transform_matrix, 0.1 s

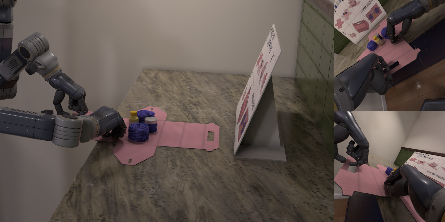R 544 35 926, -5 66 -75, 25 74 63, 0, tips 14 44 122, 22 52 126, 4 51 126, -13 50 121, -28 52 110. L 404 77 929, -2 -1 -100, -97 -23 2, 1, tips 17 -36 105, 18 -60 109, 6 -45 63, -10 -41 57, -22 -42 51. Base. Camera 1147 -1250 1470, -30 90 -32, 94 33 4
right matrix: -0.968 0.245 -0.052 0.544 0.152 0.738 0.658 0.035 0.200 0.629 -0.751 0.926; gripper: 0.000; thumb: 0.014 0.044 0.122; index: 0.022 0.052 0.126; middle: 0.004 0.051 0.126; ring: -0.013 0.050 0.121; little: -0.028 0.052 0.110
left matrix: 0.234 -0.972 -0.017 0.404 -0.972 -0.233 -0.011 0.077 0.007 0.019 -1.000 0.929; gripper: 0.001; thumb: 0.017 -0.036 0.105; index: 0.018 -0.060 0.109; middle: 0.006 -0.045 0.063; ring: -0.010 -0.041 0.057; little: -0.022 -0.042 0.051
base: 0.000 0.000 0.000

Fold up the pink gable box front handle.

right matrix: -0.968 0.244 -0.053 0.544 0.150 0.739 0.657 0.035 0.200 0.629 -0.752 0.925; thumb: 0.015 0.048 0.121; index: 0.021 0.044 0.123; middle: 0.005 0.046 0.124; ring: -0.013 0.049 0.121; little: -0.028 0.049 0.109
left matrix: 0.225 -0.974 -0.037 0.413 -0.974 -0.224 -0.031 0.079 0.021 0.043 -0.999 0.950; gripper: 0.000; thumb: 0.019 -0.047 0.099; index: 0.020 -0.047 0.100; ring: -0.011 -0.043 0.056; little: -0.022 -0.041 0.051
